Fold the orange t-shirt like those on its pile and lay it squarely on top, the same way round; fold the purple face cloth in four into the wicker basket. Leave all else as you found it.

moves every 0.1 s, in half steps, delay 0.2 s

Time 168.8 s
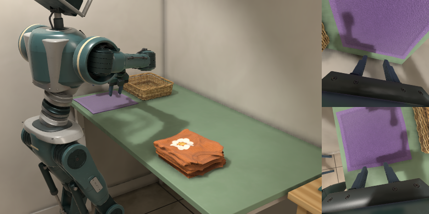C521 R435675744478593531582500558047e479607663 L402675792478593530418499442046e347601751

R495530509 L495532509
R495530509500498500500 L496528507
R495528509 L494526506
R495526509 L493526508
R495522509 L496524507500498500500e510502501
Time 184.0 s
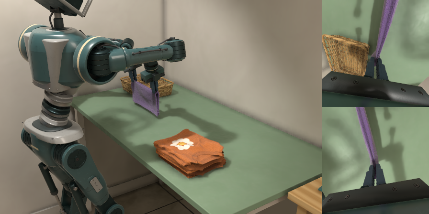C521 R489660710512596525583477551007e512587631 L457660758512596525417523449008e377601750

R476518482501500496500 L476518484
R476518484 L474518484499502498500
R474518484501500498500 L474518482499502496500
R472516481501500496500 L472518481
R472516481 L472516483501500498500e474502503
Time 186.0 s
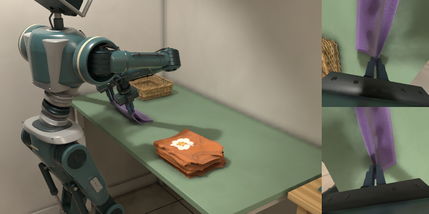C521 R461681692520594526581469550007e506600639 L429681740520595525419530450008e350610750

R483518488 L481518488e488500498
R484518491 L483516488
R485518489 L486516490498502499500
R486516490498502499500 L486518491
R488516492 L486518491
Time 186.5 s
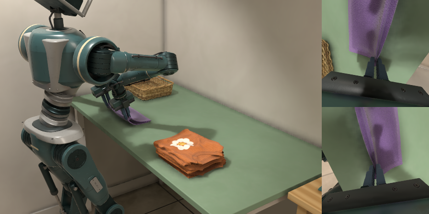C521 R456686689521594525580469550007e504605641 L425686737521595525419531449008e346611749

R488516492 L488514492
L493508496
R498502499
hold
L500500500
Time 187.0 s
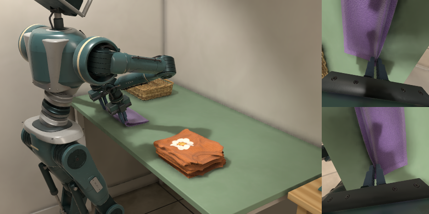C521 R453690687521595524581469550007e502607642 L422690735521595524419531450008e345612748

R498500499500500500540 L498500499500500500540
R497498497498500501540 L495498496499500502540
R494496494496502505538 L491496495497502503540
R490496493496502505500 L492496493496504505500
R488496492496500507500 L490496493498504508500
R486496491496500507500 L488496490497504510500
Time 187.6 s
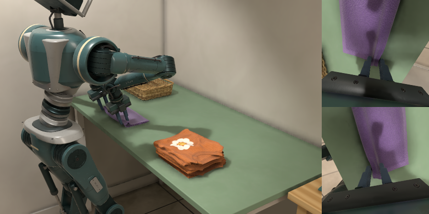C521 R452689686519596522582472550039e502607642 L420689734519596522418528450036e344611748

R486496490495500509500 L486498490495504509500
R485496489493500508500 L485498489495506509500
R485496489493500508500 L483496488495506511500
R486496490493500508500 L486496490495506511500
R492494491495500509500 L492494491495506509500
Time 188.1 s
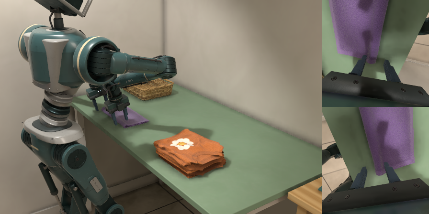C521 R448688684511598517584481551050e503608641 L416688731511598517413518453050e344610749

R498486493495500509500 L498484493495510509500
R502476494494500506500 L502472494495512509500
R507464492494498505500e513470491 L504460495496516507500
R510456486495498503500e516464488 L504454493496518507500
R511454485497500503500e518468482 L507456492498520506500
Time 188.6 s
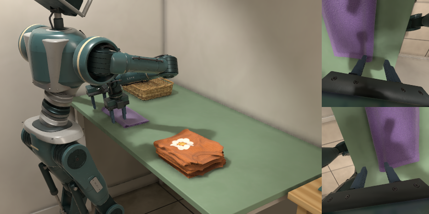C521 R447683681504599512585490552050e506604639 L416682729505599512408509462050e346607750

R512458483495500503500 L509464490496520505500e515480507
R514464481495500503500 L512474489496522505500e519482506
R517468480495500503500 L514484488496524505500
R520472477495498503500 L521490487496526505500
R522474475494496500500 L526490489496526505500
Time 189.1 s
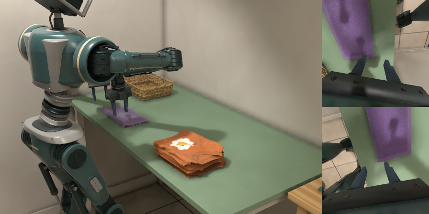C521 R450672677502600509585494553050e510596633 L418673727502600509402504480050e350603751

R525476472494496500500 L531490487497528503500
R528478471494496500500 L534490485495530503500
R531478468494494500500 L538492486495530503500
R531478468496494501500 L537494488497530503500
R531480468496494501500 L536494490498530501500
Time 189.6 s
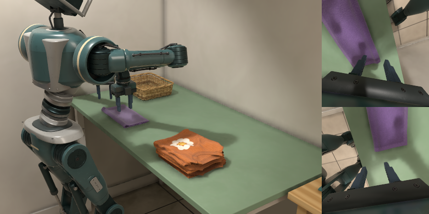C521 R458665669501600503582498557050e515591623 L427671723500600504400499509050e360603752

R528482469496494501500 L536494490498530501500
R526482470496494499500 L533496489498530501500
R522484469498494499500 L528498490498530499500
R521484471500496500500 L525500493498528499500e526494497
R519486472500496500500 L523502492498526499500
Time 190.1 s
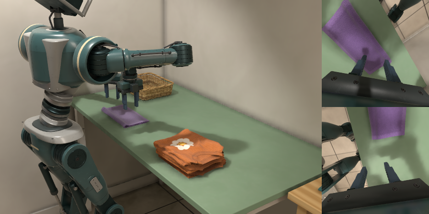C521 R465660660500600500579500562050e518587611 L436669720499600502407499538050e370603751

R519486472498494499500 L523504494498526499500
R518486474498494499500 L521506494500526500500
R516488474500494500500e502484459 L521508494500526500500
R516488474500494500500e500486460 L519510493500526500500
R516488476500494500500 L518512495499526498500
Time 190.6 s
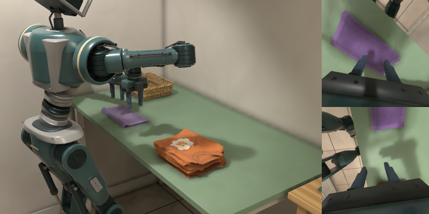C521 R470656653500600500576500565050e520584599 L442670718499600501418499558050e376602750

R516488476500494500500 L518514497499526498500
R518490476500494500500 L518514497500526500500
R516492476498494499500 L516516496500524500500
R515492477498494499500 L514518496500524500500
R515492479500494500500 L511518497500522500500
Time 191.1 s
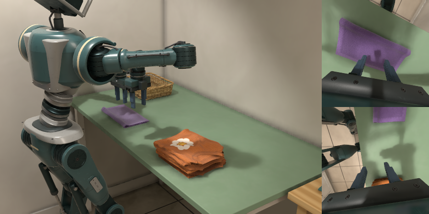C521 R474653645500600500572500570050e519583587 L447674717500600500437500577050e381604749

R509496486 L507512498500514500500
hold
hold
hold
L502508501500500500516
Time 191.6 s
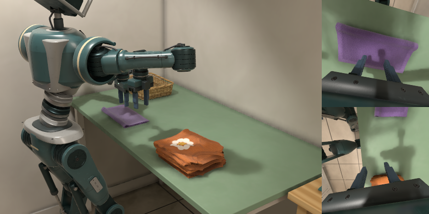C521 R476652642500600500570500572050e518583582 L449677716500600500446500584050e383606748

L502516501500502500500
L502522501
L502520501e505504497
L502520499500502500500e505502497
L502520499
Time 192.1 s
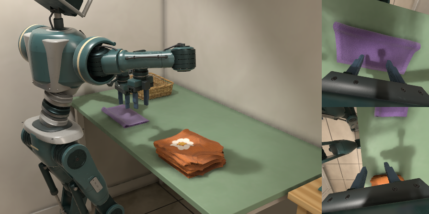C521 R476652643500600500570500572050e518583582 L449681716500600500446500584066e383607747

L502522501500502500500
L502520501
L502520501
L502520499500502500500
L502520499
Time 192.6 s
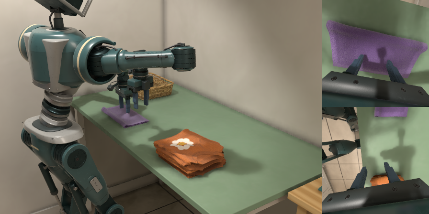C521 R476652643500600500570500572050e518583582 L450687716500600500447500585066e384610746

L502518501500502500500
L502512501
hold
hold
hold
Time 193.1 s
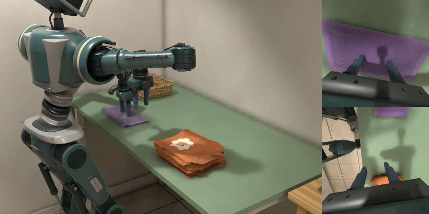C521 R476652643500600500570500572050e518583582 L450691716500600500449500586066e385612745

L500502500
L500506500
L500508500
L500508500
L500508500
L500510500
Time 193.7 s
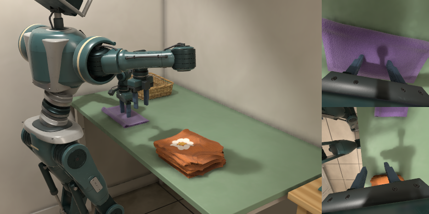C521 R476652643500600500570500572050e518583582 L450692716500600500449500586066e385612745

hold
L500508500
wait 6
L500506500500500500490
L500506500500500500490
L498508499500500500490
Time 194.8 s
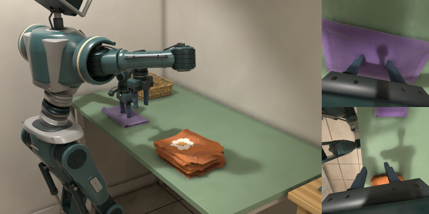C521 R476652642500600500570500572050e518583582 L450692716500600500449500586062e386613745

L498508499500500500490
L498508501500500500490
L498508501500500500490
L498508501500500500490
L498508499499500502490
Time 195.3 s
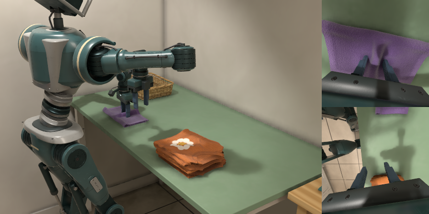C521 R476652642500600500570500572050e518583582 L451692716501600500449500586037e385613745

L498508499499500502490
L498508499500500500490
L496508501500500500490
L496508501499500502490
L498510501499500502492
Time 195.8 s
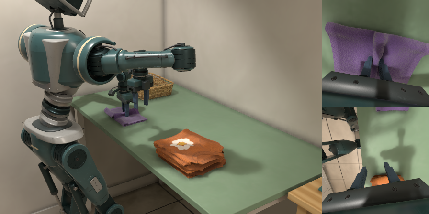C521 R476652642500600500570500572050e518583582 L451692716501600500449500586016e385613745

L498510501499500502494
L498508501500500500494
L495508503502500501495
hold
hold
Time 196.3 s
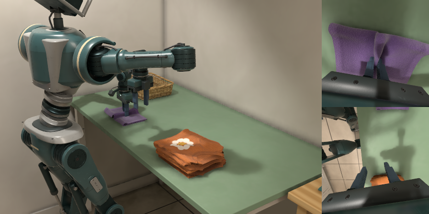C521 R476652642500600500570500572050e518583582 L451692716501600500449501586010e385613745

L497508503499498502500
hold
hold
hold
hold
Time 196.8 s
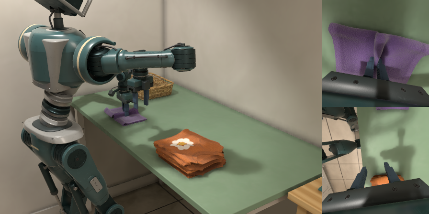C521 R476652642500600500570500572050e518583582 L451692716501600500449501586010e385613745

hold
L498490501
L498478501
L498470501
L498464501
L499458504499500502500
L499456504
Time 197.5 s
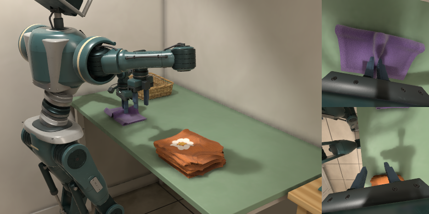C521 R476652643500600500570500572050e518583582 L450686716500600500448500586009e384610746

L499452504
L498446506
L497442510
L496438511e491464510
L496438513e493460508
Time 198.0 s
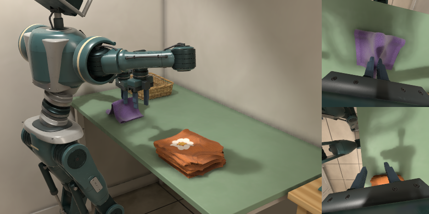C521 R476652643500600500570500572050e518583582 L449670718500600500449500586009e382603748

L497438516502498501500
L494446519
L494454521500498500500
L494460525
L493466529500496500500
